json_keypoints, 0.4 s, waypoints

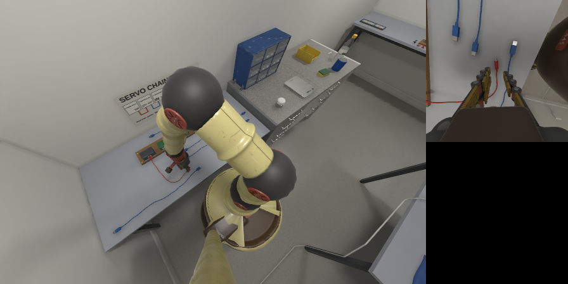R 352 148 875, 0 -1 -100, -93 -37 0, 32. Base. Camera 28 157 1728, 40 -26 -88, -55 -84 0
{"arm": {"points": [351.0, 148.8, 995.4, 375.7, 157.7, 875.5, 327.4, 138.6, 875.4]}, "base": [0.0, 0.0, 0.000]}

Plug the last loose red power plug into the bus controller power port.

{"arm": {"points": [351.9, 148.4, 942.3, 376.2, 157.8, 822.3, 327.8, 138.7, 822.3]}}
